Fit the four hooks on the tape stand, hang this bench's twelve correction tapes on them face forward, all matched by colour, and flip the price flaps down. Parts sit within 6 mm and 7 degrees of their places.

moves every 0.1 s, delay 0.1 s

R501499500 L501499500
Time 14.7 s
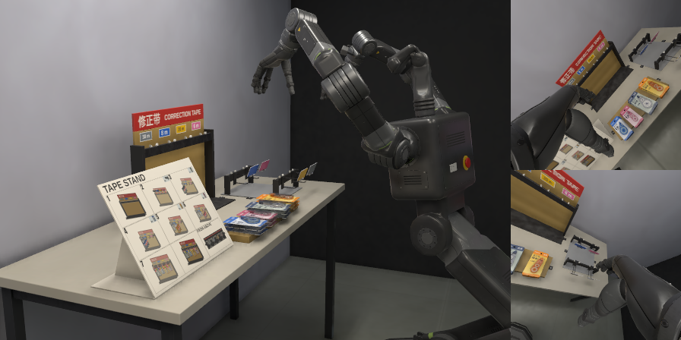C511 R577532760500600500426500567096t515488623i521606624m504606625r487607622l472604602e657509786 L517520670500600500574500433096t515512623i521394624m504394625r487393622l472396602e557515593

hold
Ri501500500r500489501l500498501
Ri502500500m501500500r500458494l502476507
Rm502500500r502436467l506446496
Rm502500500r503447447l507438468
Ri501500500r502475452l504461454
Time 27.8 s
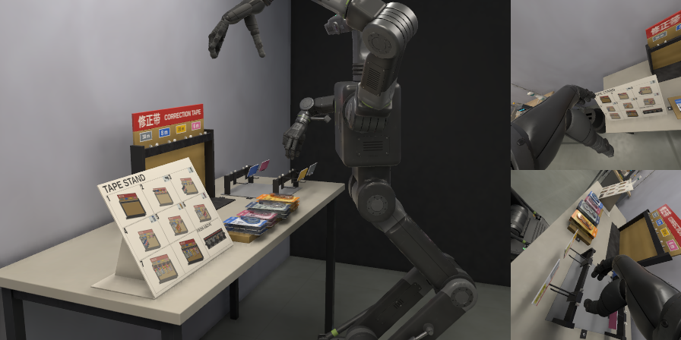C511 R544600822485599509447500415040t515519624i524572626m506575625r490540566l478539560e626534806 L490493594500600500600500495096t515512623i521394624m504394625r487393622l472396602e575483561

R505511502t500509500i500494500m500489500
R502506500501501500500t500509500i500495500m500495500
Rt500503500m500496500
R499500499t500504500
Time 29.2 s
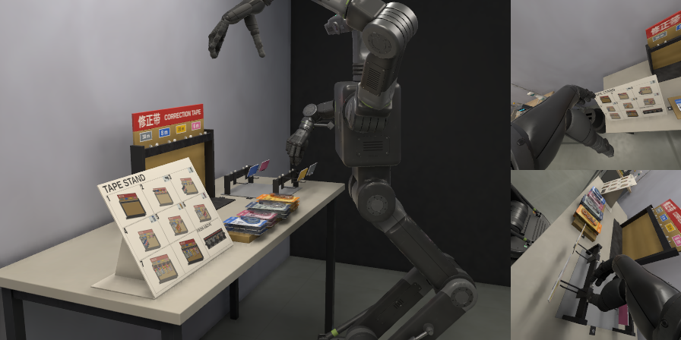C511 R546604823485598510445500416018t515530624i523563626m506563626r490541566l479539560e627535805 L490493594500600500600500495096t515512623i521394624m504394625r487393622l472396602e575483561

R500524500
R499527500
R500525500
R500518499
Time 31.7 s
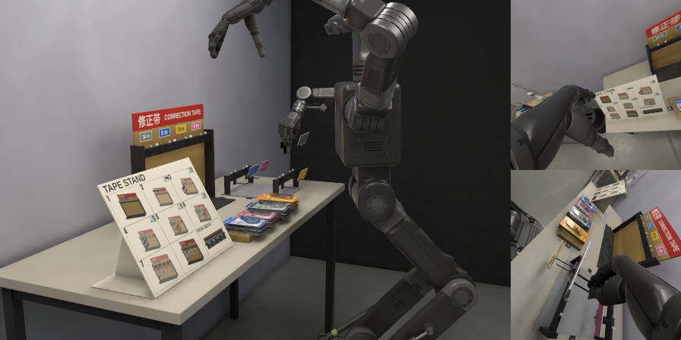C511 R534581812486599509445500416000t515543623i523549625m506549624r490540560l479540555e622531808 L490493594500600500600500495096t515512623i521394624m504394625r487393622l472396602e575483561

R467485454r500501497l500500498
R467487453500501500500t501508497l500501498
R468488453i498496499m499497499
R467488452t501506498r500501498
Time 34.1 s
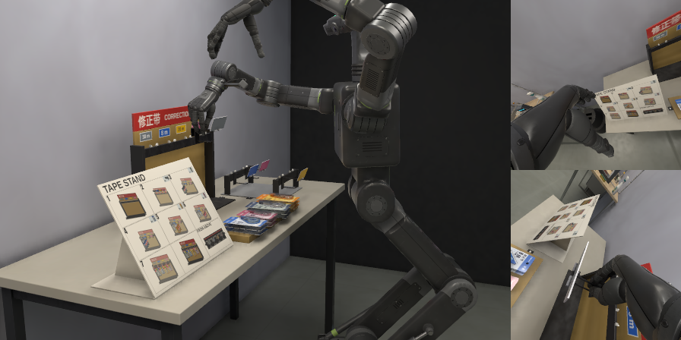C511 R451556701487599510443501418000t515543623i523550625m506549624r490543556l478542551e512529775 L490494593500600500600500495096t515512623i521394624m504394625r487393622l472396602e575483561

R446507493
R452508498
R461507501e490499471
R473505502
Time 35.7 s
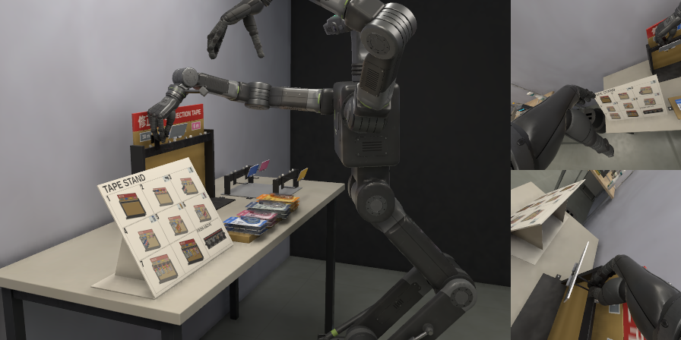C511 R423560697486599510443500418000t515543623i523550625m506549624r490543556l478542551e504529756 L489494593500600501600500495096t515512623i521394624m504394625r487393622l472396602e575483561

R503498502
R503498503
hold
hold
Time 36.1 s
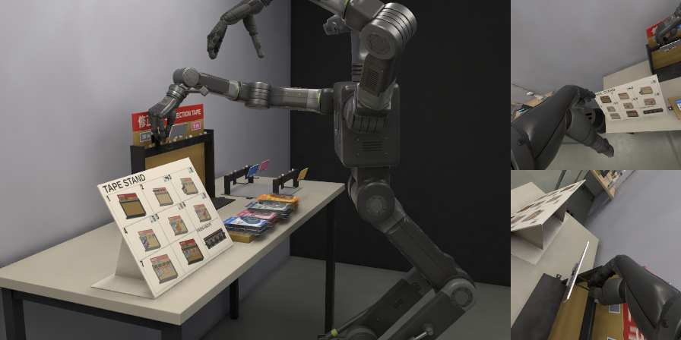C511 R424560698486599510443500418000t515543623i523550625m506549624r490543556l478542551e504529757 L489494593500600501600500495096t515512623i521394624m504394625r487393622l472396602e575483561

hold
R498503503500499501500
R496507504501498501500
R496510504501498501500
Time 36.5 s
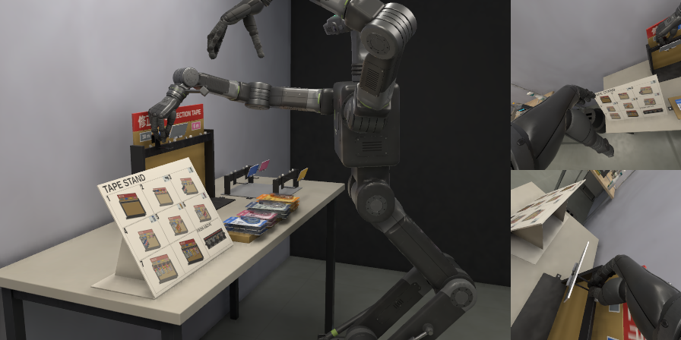C511 R423561698486598510443500418000t515543623i523550625m506549624r490543556l478542551e504530756 L489494593500600501600500495096t515512623i521394624m504394625r487393622l472396602e575483561

R498510502
R500512502
R501512501
R502511501
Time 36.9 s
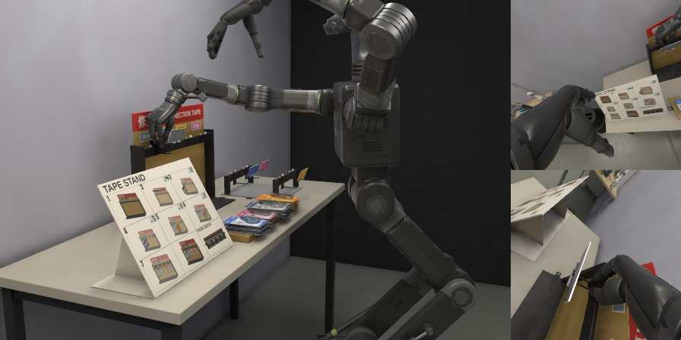C511 R422566699485598511444501417000t515543623i523550625m506549624r490543556l478542551e504533757 L489494593500600501600500495096t515512623i521394624m504394625r487393622l472396602e575483561

R502510501
R502505503
R502500504
R502497504t501506498i499498499m500499499r500499502l500499501
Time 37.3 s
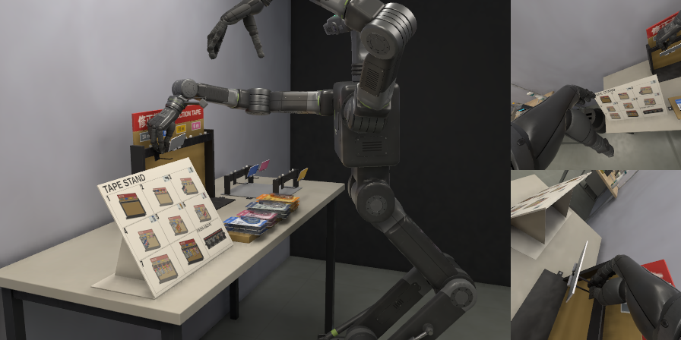C511 R422570699485598511444501417000t515543623i523550625m506549624r490543556l478542551e504535758 L489494593500600501600500495096t515512623i521394624m504394625r487393622l472396602e575483561

Rt500496500i501507500m500507500r500498506l500499503
Rt500489501i500507499m500512501r500499506l501497506
Rt500488501i501511500m500511501r500498508l501498507
Rm500508501l501499505
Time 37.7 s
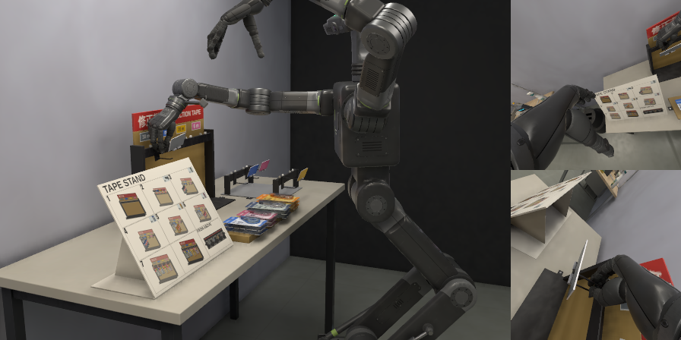C511 R423569700485598511444501417004t515537624i523555625m506558625r490542561l478539555e505535758 L489494593500600501600500495096t515512623i521394624m504394625r487393622l472396602e575483561

Rm500503500
Ri500502500l500500501
R501497501r500500501
R501486501
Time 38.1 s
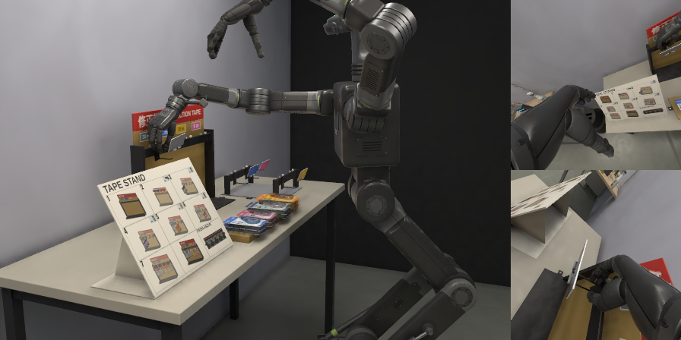C511 R423569700485598511444501417017t515531624i524562625m506563625r490540566l478539559e505535758 L489494593500600501600500495096t515512623i521394624m504394625r487393622l472396602e575483561

R502472502
R508461508500498500500
R517458517500497500500e506480517
R527468529499495500500e513488535
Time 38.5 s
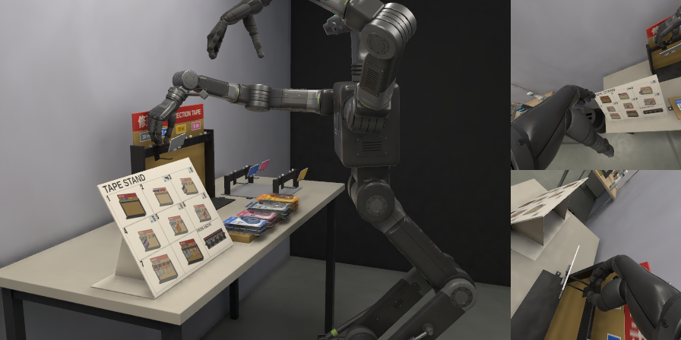C511 R424558701485598511446501416017t515531624i524563625m507563625r490540566l478539559e506529760 L489494593500600501600500495096t515512623i521394624m504394625r487393622l472396602e575483561

R535482539499493500500e520498548
R538493545499492499500
R538496547500493498500
R536498547500494499500
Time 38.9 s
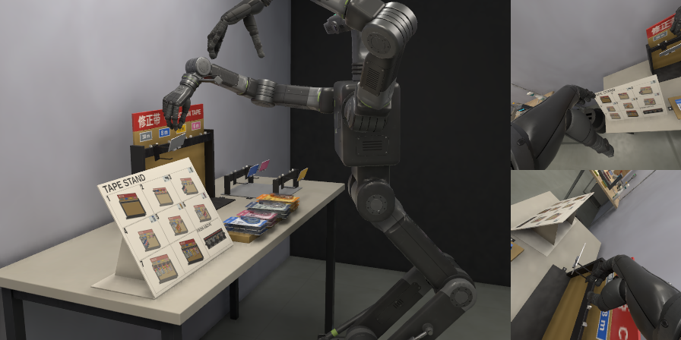C511 R438551716484598508454500411017t515531624i524563625m507563625r490540566l478539559e515529780 L489494594500600500600500495096t515512623i521394624m504394625r487393622l472396602e575482561

R534502547500496499500
R532505550500497499500
R529508551e534507536
R527510552e537507534
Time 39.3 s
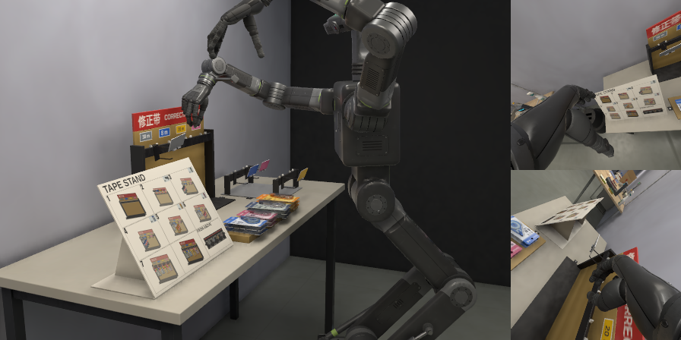C511 R451552735483598508459500409017t515531624i524563625m507563625r490540566l478539559e528533796 L489494593500600501600500495096t515512623i521394624m504394625r487393622l472396602e575483561

R526511552e538506531
R526510552
R525510551
R525510551
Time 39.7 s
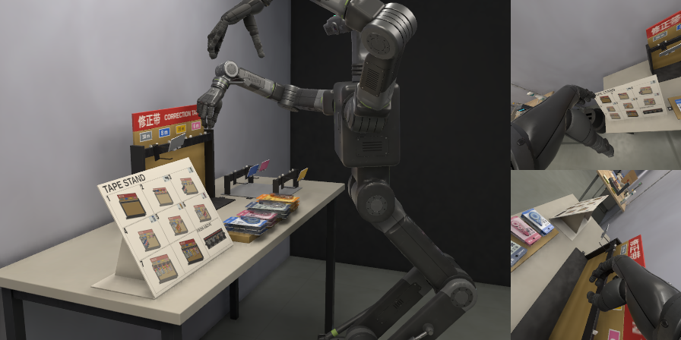C511 R462556757484598507459500409017t515531624i524563625m507563625r490540566l478539559e544536808 L490494594500600500600500495096t515512623i521394624m504394625r487393622l472396602e575483561

R525511550
R525510550
R525510550
R525510551
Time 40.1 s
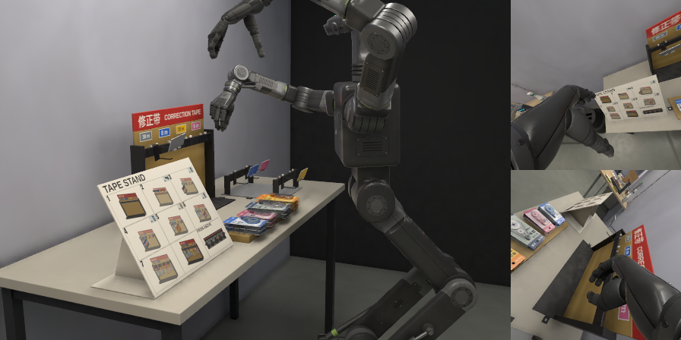C511 R472561777484598507459500409017t515531624i524563625m507563625r490540566l478539559e559537814 L490493594500600500600500495096t515512623i521394624m504394625r487393622l472396602e575483561

R524511551
R524513550
R522516548
R518524545500502499500
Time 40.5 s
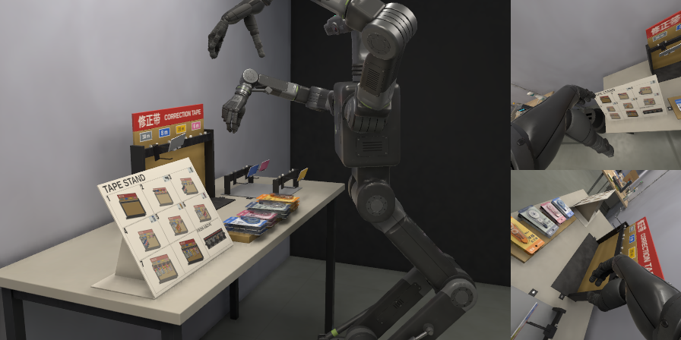C511 R482566798484598507459500409017t515531624i524563625m507563625r490540566l478539559e572537817 L490493594500600500600500495096t515512623i521394624m504394625r487393622l472396602e575483561

R513534540500504499500
R506544531500505500500
R500550522500506500500
R496553516501507500500
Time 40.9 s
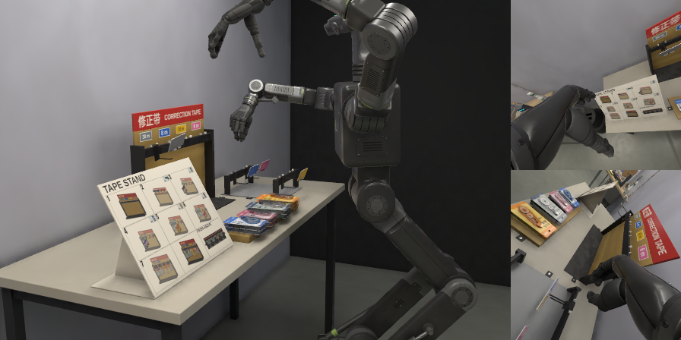C511 R487581813484599508454500411017t515531624i524563625m507563625r490540566l478539559e577537818 L490493594500600500600500495096t515512623i521394624m504394625r487393622l472396602e575483561

R494552512501507500500
R495541508500505500500
R496527504500504500500
R497515502
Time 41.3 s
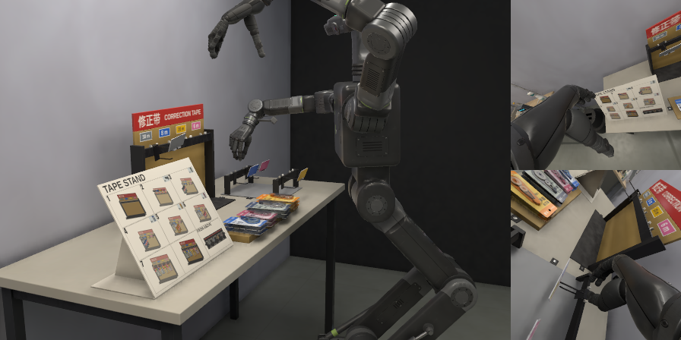C511 R485600818486599509447500415017t515531624i524563625m507563625r490540566l478539559e575540817 L490493594500600500600500495096t515512623i521394624m504394625r487393622l472396602e575483561

R499507501
R499502500
Re500496500
hold
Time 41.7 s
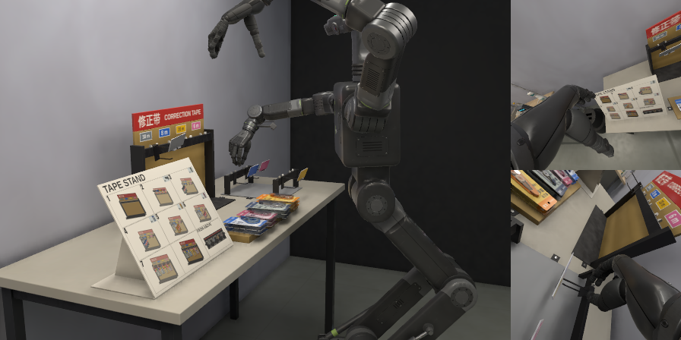C511 R485603819486599509446500416017t515531624i524563625m507563625r490540566l478539559e574541817 L490493594500600500600500495096t515512623i521394624m504394625r487393622l472396602e575483561

hold
hold
hold
R500499499
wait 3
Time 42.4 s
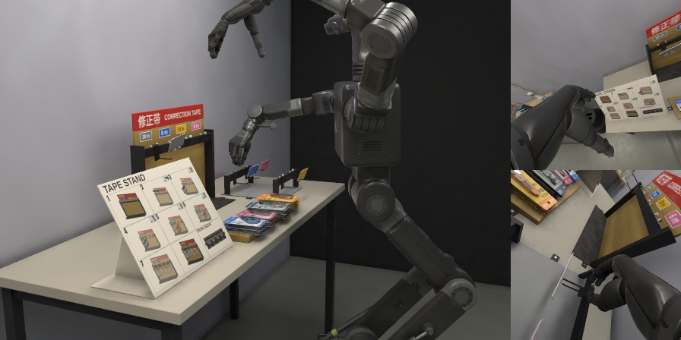C511 R485603819486599509446500416017t515531624i524563625m507563625r490540566l478539559e574540817 L490493594500600500600500495096t515512623i521394624m504394625r487393622l472396602e575483561

hold
hold
R498500498
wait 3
R499507498
R498515498
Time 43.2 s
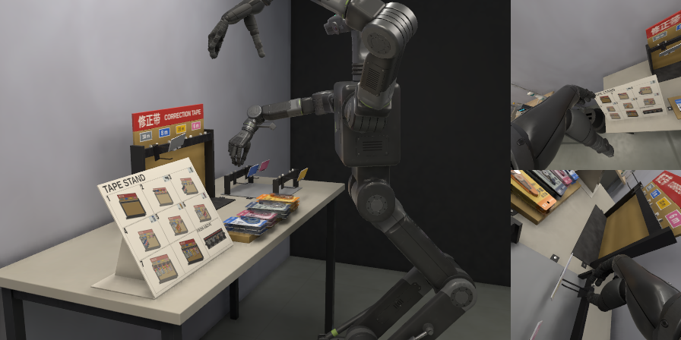C511 R484604818486599509446500416017t515531624i524563625m507563625r490540566l478539559e574540817 L490493594500600500600500495096t515512623i521394624m504394625r487393622l472396602e575483561

R497524497
R497526498
R499525498
R499519499
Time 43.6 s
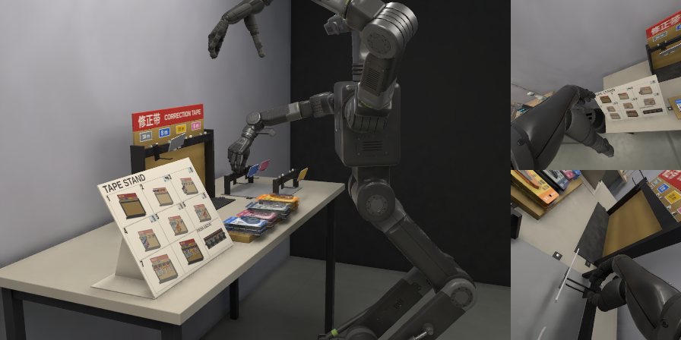C511 R483613817486599509446500416017t515531624i524563625m507563625r490540566l478539559e571544816 L490493594500600500600500495096t515512623i521394624m504394625r487393622l472396602e575483561

R500509500
R500503500
R500499499
Rt500502500i500498500m500497500
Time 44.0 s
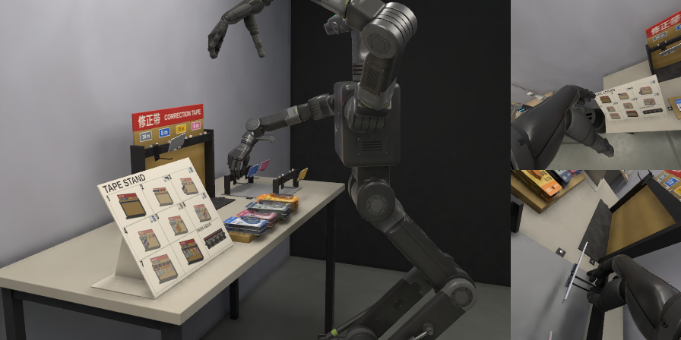C511 R483617818486599509446500416017t515531624i524563625m507563625r490540566l478539559e570545816 L490493594500600500600500495096t515512623i521394624m504394625r487393622l472396602e575483561

R500499499500501500500t500504500i500495500m500495500
hold
Rt500504500i500495500m500495500
Rt500504500i500495500m500495500
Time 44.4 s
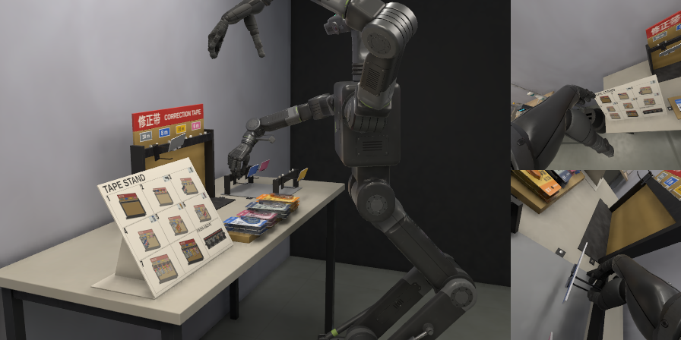C511 R484617817486599509445500417008t515535624i524558625m507558625r490540566l478539559e571544816 L490493594500600500600500495096t515512623i521394624m504394625r487393622l472396602e575483561

Ri500495500m500495500
Rt500504500i500495500m500495500
Rt500504500i500496500m500496500
R499497499
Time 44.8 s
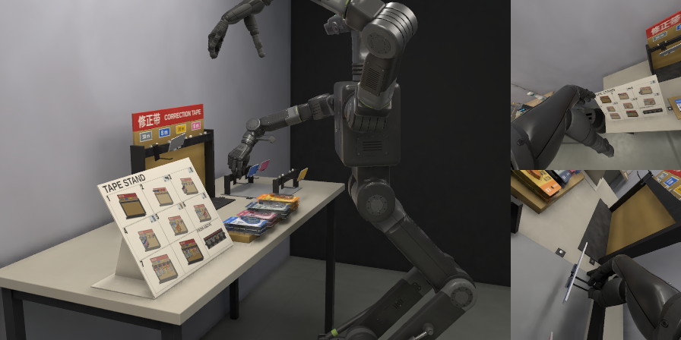C511 R484617817486599509445500417000t515539624i524552626m507552625r490540566l478539559e571544816 L490493594500600500600500495096t515512623i521394624m504394625r487393622l472396602e575483561

R499489499t500504500
R500479499t500503499i499498499m500498499
R505469497t500508497i498495498m499495497r500500498l501501499
R510461492t501512495i498493497m499493496r500500497l501501497
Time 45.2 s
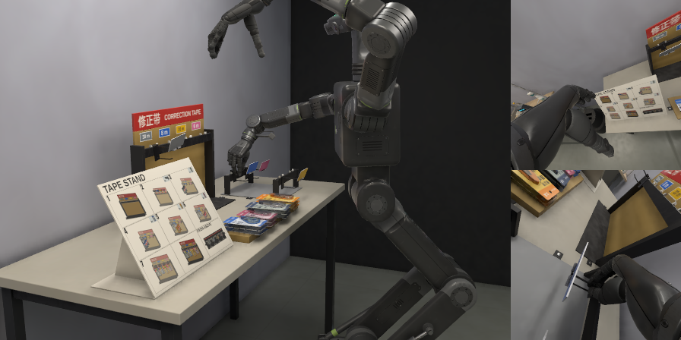C511 R484610817486599509445500417000t515541624i524550625m507551625r490540566l478539559e573542817 L490493594500600500600500495096t515512623i521394624m504394625r487393622l472396602e575483561

R519456486t501513495i498493498m499493497
R525454480r500500497
R525453474r500500497l501501498
R519455467i498493497l501501498
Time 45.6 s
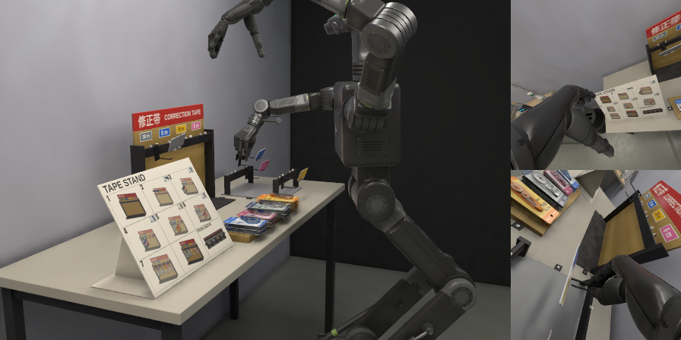C511 R493592810485598510445500417000t515542624i523550625m506549625r490540562l479540556e585534818 L490493594500600500600500495096t515512623i521394624m504394625r487393622l472396602e575483561

R509459459m499494497r500500497l500500498
R498465454l500500498
R489471449r500501497l500500498
R484477448r500501497l500501498
